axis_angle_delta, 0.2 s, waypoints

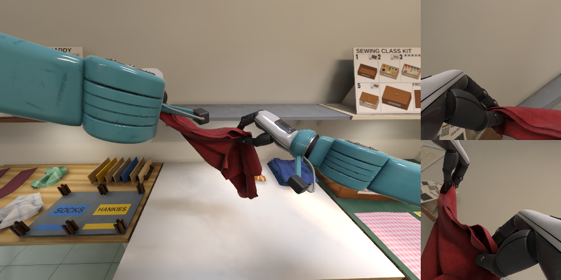R 521 -83 1200, 63 54 -56, 45 34 83, 0, tips 20 38 124, 20 54 125, 5 52 124. L 524 128 1280, 71 19 -68, -65 -20 -74, 0, tips 16 -42 125, 22 -53 126, 4 -46 125. Base. Head 0 28. Camera 169 0 1367, 89 0 -46, 0 -100 0

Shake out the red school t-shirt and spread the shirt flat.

right position: -0.3 -0.7 1.8; rotation: -0.11 0.11 -0.99 9.1; gripper: 0.0; thumb: -0.1 3.0 -1.4; index: 0.0 -2.0 -1.0; middle: 0.0 -0.8 -0.4
left position: -0.4 0.2 -0.2; rotation: 0.00 -0.14 -0.99 3.5; thumb: 0.2 -3.2 -1.6; index: -0.3 2.3 -1.1; middle: 0.1 1.0 -0.6
